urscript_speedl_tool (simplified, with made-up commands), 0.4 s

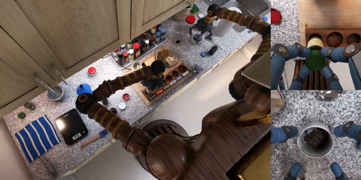R 575 1252 941, 0 100 0, -29 1 -96, 103, tips 0 -61 179, 62 0 179, 0 62 179, -61 1 179. L 148 1148 440, -1 100 1, 15 -1 99, 36, tips 0 27 178, 28 0 178, 0 -28 178, -27 0 178. Base. Camera 1333, 3 94 34, 100 -3 0

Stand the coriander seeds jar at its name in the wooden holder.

right: speedl(in_tool([0.041, 0.124, -0.025, 0.03, 0.09, 0.48]), a=5)
right: rq_move(155)
right: set_thumb([0.000, 0.035, 0.000])
right: set_index([-0.036, 0.000, 0.000])
right: set_middle([0.000, -0.035, 0.000])
right: set_ring([0.036, -0.002, 0.000])
left: speedl(in_tool([0.004, 0.002, 0.048, -0.01, 0.01, 0.00]), a=5)
left: rq_move(227)
left: set_thumb([0.000, 0.000, -0.002])
left: set_index([0.000, 0.000, 0.000])
left: set_middle([0.000, 0.000, 0.000])
left: set_ring([0.000, 0.000, 0.000])
set_base([0.000, 0.000, 0.000])
